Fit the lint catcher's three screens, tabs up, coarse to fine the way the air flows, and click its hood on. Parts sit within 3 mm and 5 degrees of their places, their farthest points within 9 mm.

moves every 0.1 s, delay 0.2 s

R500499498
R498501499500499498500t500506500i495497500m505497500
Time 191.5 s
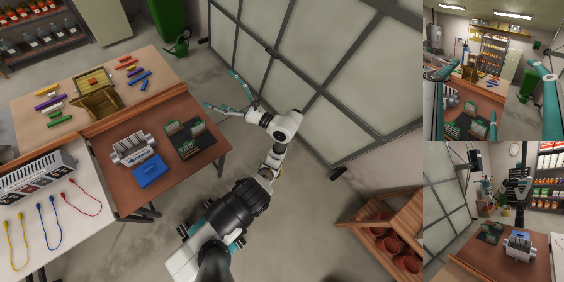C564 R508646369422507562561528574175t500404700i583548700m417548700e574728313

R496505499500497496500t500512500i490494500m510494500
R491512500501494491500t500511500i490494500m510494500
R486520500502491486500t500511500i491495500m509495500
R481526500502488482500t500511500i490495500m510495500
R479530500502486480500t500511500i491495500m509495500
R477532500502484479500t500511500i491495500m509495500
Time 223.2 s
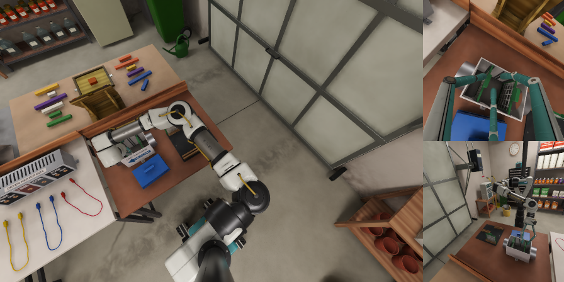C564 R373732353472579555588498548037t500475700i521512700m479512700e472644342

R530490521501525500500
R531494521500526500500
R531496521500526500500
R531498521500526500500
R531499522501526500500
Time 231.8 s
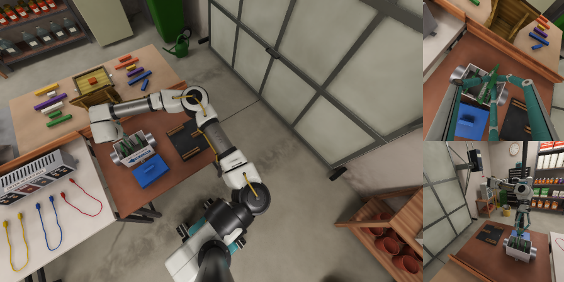C564 R379708359471583547584499555014t500487701i511507701m489507701e485634348

R500504498
R500508498499499500500
R500510498
R500509499
R500508499
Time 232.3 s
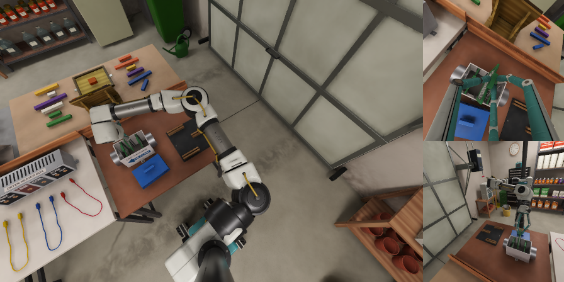C564 R379710359470584546583499555014t500487701i511507701m489507701e485635349

R499507500
R499507500
R499508499
R501510497502500501500
R503513494503500502500
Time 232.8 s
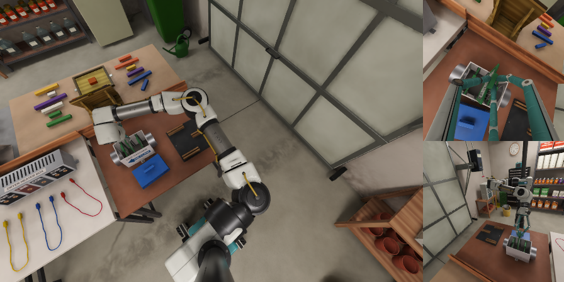C564 R378714359470584546583499555014t500487701i511507701m489507701e485637349

R504519492505500503500
R505525491505500503500
R504532492504500502500
R503538494503500502500e494516500
R501540496502500501500
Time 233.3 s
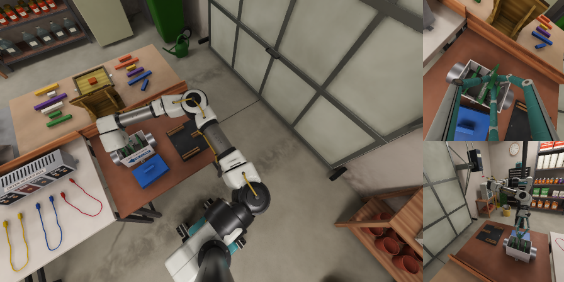C564 R380722358468580550583499555014t500487701i511507701m489507701e484640350

R501539497
R500535498
R500529499
R500521499
R500513498
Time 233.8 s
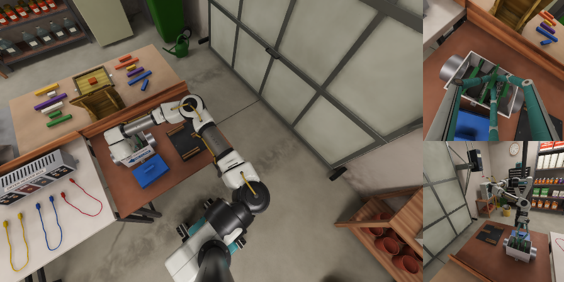C564 R380738357467579551583499555014t500487702i511507701m489507701e482647349

R500507498
hold
hold
hold
hold
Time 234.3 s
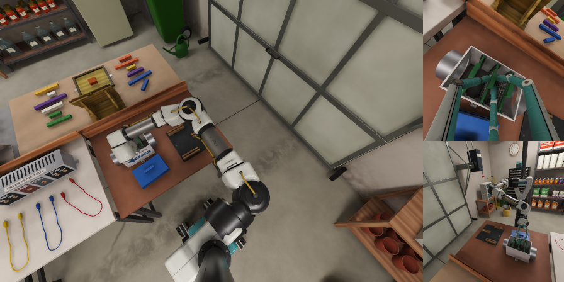C564 R380741357467579551583499555015t500486702i511508701m488508702e481649349

Rt500504499i497498499m503498499
Rt500499500i499500500m500500501
Ri501500500m499500500
Rt500498500i502500500m498500500
Rt500498500i503501500m498501500
R500498499t500497500i503501500m497501500
R500492499t500494499i506503499m495503499
R501485498500499500500t500491498i508504498m492504498
R505476493500494499500
R510472488500488498500t500497499i503501499
R515475484499482497500
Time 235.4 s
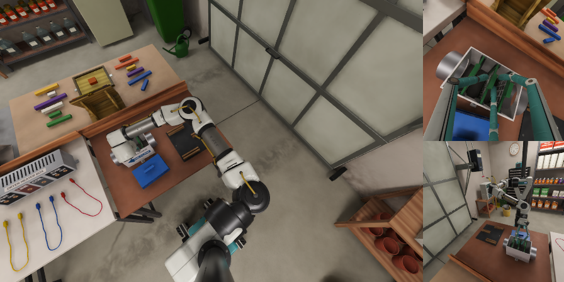C564 R380737357466579551582499557037t500475700i521512700m479512700e482647350

R518481482499478497500t500501500m500500499
R519488482499475496500
R518492481499474496500
R518494481499474496500
R518496480499474496500e531496511
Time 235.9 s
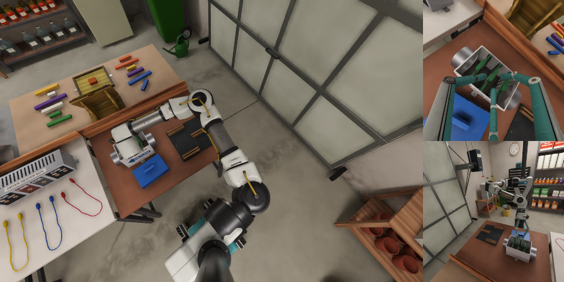C564 R385731351458581540565496576037t500475700i522512699m479513699e494642355

R518496481499474496500
R518497481499474496500
R517497481499474496500
R517499481499474496500
R517500481499474496500
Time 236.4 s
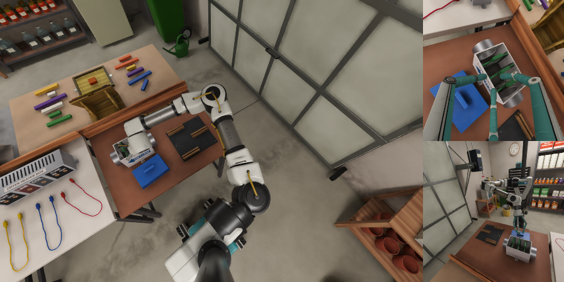C564 R393729341451585521531494595037t500475700i522512699m479513699e506641359

R517502481499474496500
R516505481499474496500
R515508483499474496500
R513512485499474496500
R512515486499474496500e512519504
